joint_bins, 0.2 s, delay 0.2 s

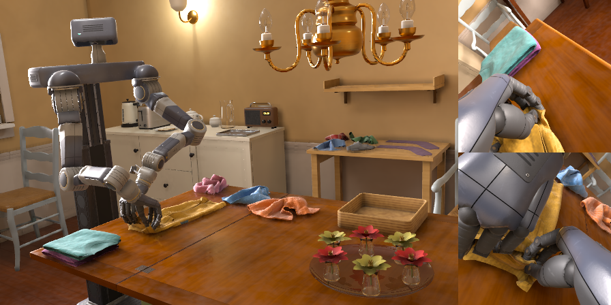R joints 35 19 -29 77 47 -93 -88, 440 -180 792, 1 0 -100, 12 99 1, 0, tips 19 47 124, 31 57 124, 7 56 127, -13 52 122, -27 53 109. L joints 3 51 -97 75 69 -39 -26, 328 -165 791, 0 -3 -100, 10 99 -3, 0, tips 13 -53 118, 24 -56 124, 4 -61 126, -12 -53 122, -28 -55 109. Torso joints 628. Base. Camera 1687 -1253 1362, -61 77 -19, 79 61 -7

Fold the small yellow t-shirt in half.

123 131 126 138 125 123 141 1 128 128 128 128 128 128 128 128 128 128 128 128 128 128 128 140 132 123 140 133 130 126 0 128 128 128 128 128 128 128 128 128 128 128 128 128 128 128 127 128 128 128
